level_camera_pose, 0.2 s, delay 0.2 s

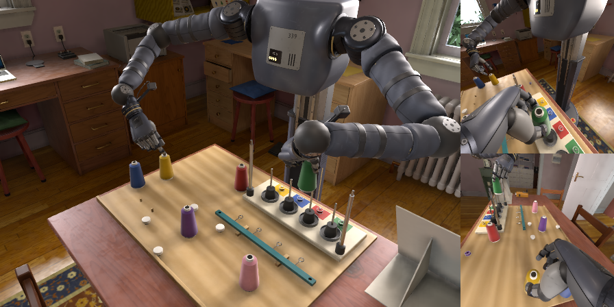R -237 608 1042, 48 87 11, 22 0 -97, 33, tips 15 14 124, 15 80 125, 6 43 74, -10 41 66, -22 39 60. L 204 507 774, 43 86 27, 52 0 -85, 20, tips 15 -23 125, 16 -71 125, 7 -45 62, -10 -43 56, -22 -42 51. Base. Camera 746, 0 52 85, 100 1 0
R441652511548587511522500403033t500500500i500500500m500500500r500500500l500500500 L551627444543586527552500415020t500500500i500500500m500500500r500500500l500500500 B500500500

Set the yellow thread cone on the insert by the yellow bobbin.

L568626433546586520539500408005t503485497i502514497
